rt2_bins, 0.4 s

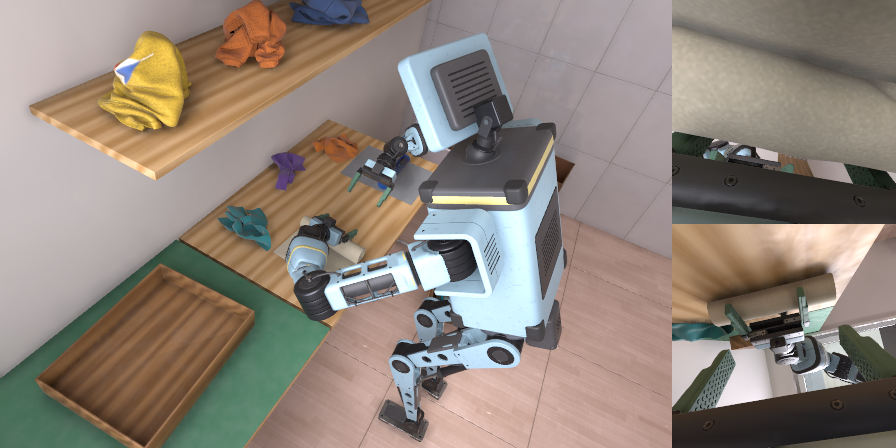R 440 -95 127, 4 86 -50, -100 5 0, 108. L 471 1 46, -6 -92 -38, 100 -6 0, 109. Base. Camera -8 1037 1149, 31 -65 -69, -85 -52 10

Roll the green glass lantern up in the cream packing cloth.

0 128 128 128 128 128 128 3 128 131 124 128 128 128 2 128 128 128
